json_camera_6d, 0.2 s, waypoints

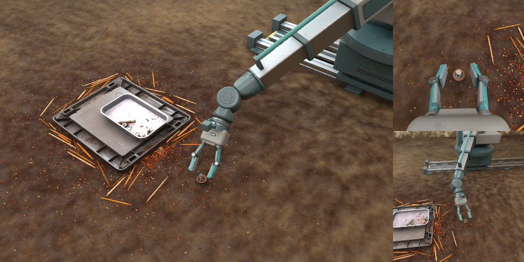R 16 117 1109, -37 92 -10, -87 -31 37, 51. Camera 898, -4 -72 -69
{"arm": {"position": [0.016, 0.117, 1.109], "rotation": [-0.316, -0.223, -0.922, -0.874, -0.310, 0.374], "gripper": 0.051}}

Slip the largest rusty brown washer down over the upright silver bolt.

{"arm": {"position": [0.018, 0.078, 1.082], "rotation": [-0.317, -0.224, -0.922, -0.874, -0.309, 0.375], "gripper": 0.070}}
